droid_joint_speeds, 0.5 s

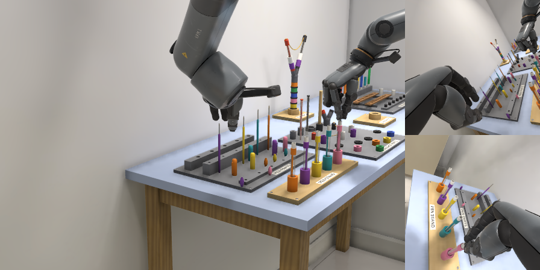R joints -22 58 -18 114 61 -35 -28, 385 -326 138, 1 -2 -100, 74 67 -1, 0, tips 15 36 125, 24 50 125, 6 44 72, -13 40 64. L joints 49 63 -85 93 -160 -19 -129, 487 87 207, 17 -48 -86, -50 71 -50, 14, tips 17 -32 124, 25 -62 124, 6 -62 125, -14 -63 121. Torso joints 888. Camera -12 1062 491, 48 -83 -28, -87 -50 -1

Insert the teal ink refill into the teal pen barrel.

[0.00, 0.00, 0.00, 0.00, 0.00, 0.00, 0.00, 0.94, 0.002, -0.010, -0.002, 0.002, 0.022, -0.001, 0.000, 0.000, 0.006, 0.000, 0.000, 0.004, 0.00, 0.00, 0.00, 0.00, 0.00, 0.00, 0.00, 0.86, 0.000, 0.000, 0.000, 0.000, 0.000, 0.000, 0.000, 0.000, 0.000, 0.000, 0.000, 0.000, 0.000]
